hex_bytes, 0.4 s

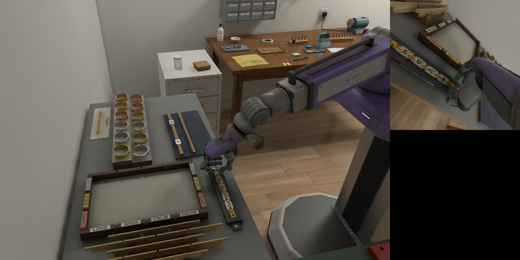R 62 632 689, 0 100 0, -98 0 -20, 5, tips 18 30 104, 18 66 105, 6 35 85, -8 31 78, -18 32 70. Base. Camera 652, -1 56 83, 100 1 0

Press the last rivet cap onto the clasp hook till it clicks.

7777C26DB800800800EED80080080080080080080481680F800800800800800800800800800
